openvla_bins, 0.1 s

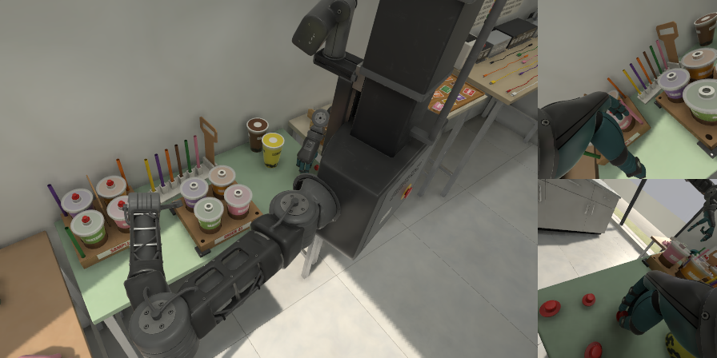R 155 -36 1547, -6 67 74, -52 61 -59, 5, tips 14 34 124, 24 55 126, 6 54 125, -10 40 63. L -349 123 1115, -6 67 74, 48 67 -57, 89, tips 14 5 124, 24 -98 126, 6 -99 125, -10 -40 66. Base. Camera 1151, 6 -67 -74

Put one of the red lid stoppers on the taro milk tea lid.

115 127 118 128 127 129 0 128 128 128 128 128 128 128 128 128 128 128 128 128 128 128 128 128 128 236 128 128 128 128 128 128 128 128 128 128 128 128 128 128 128
